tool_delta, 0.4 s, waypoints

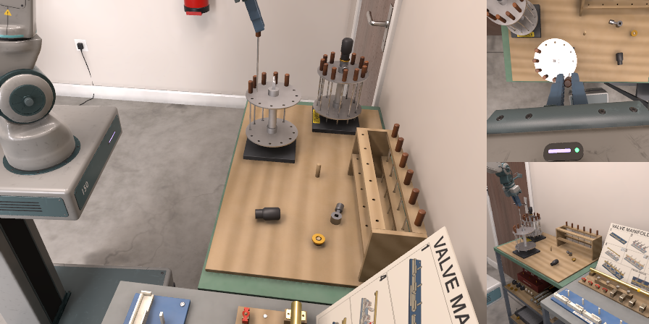R 34 317 903, 35 94 -2, -5 0 -100, 11. Camera 691, 0 61 79, 100 0 0

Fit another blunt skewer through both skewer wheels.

R481481516500500500489
